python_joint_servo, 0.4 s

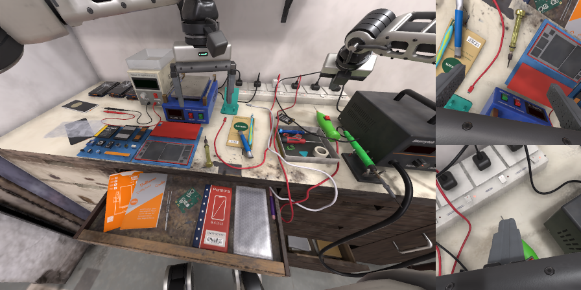R joints 123 61 -123 86 -111 71 64, 566 -480 222, 47 -43 -77, -61 -79 7, 0. L joints 112 4 -93 68 111 -96 65, 465 -28 253, 0 0 -100, 0 100 0, 110. Torso joints 229. Base. Head -8 45. Camera 121 -11 432, 70 -10 -71, -14 -99 0
right.servo_j([2.144, 1.057, -2.146, 1.500, -1.945, 1.242, 1.118])
right.gripper.move(0.000)
left.servo_j([1.959, 0.069, -1.632, 1.191, 1.943, -1.682, 1.134])
left.gripper.move(0.110)
torso.move(0.229)
base.move(0.000, 0.000, 0.000)
head.move(-0.139, 0.785)

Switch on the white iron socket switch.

right.servo_j([1.919, 0.937, -2.148, 1.207, -2.114, 0.958, 1.275])
left.servo_j([1.959, 0.069, -1.631, 1.192, 1.943, -1.683, 1.134])
